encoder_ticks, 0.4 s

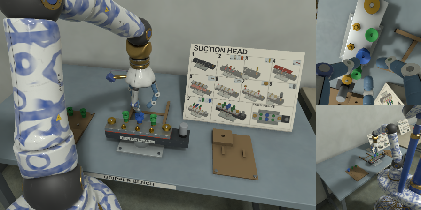R joints -13 14 -40 112 10 57 -12, 423 -150 1002, 0 -1 -100, 94 -34 0, 33, tips 0 -25 146, 21 12 146, -21 12 146. Torso joints 517. Base. Camera -243 -196 1494, 81 -1 -59, 0 -100 1
1903,2209,1594,3323,2165,2698,1908,33,0,-25,146,21,12,146,-21,12,146,517,0,0,2048

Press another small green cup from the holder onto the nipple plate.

1806,2244,1651,3290,2177,2696,2059,34,0,-25,146,21,13,146,-21,12,146,517,0,0,2048
